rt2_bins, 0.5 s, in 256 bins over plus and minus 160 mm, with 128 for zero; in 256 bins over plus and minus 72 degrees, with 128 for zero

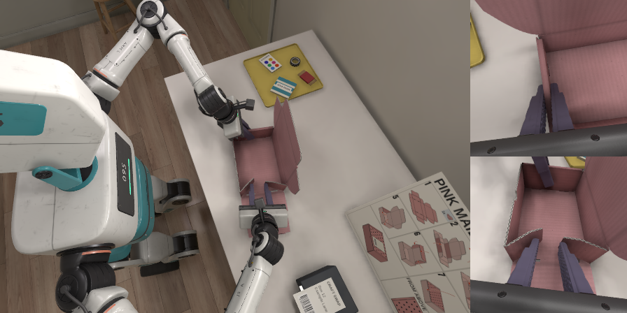R 490 -57 40, 13 73 -67, 98 -18 0, 34. L 505 143 33, 41 -3 -91, -8 -100 0, 9. Base. Camera 401 -265 863, 4 38 -93, 98 -20 -4

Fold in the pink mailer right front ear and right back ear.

0 130 142 128 131 128 128 73 128 128 128 128 128 128 243 128 128 128
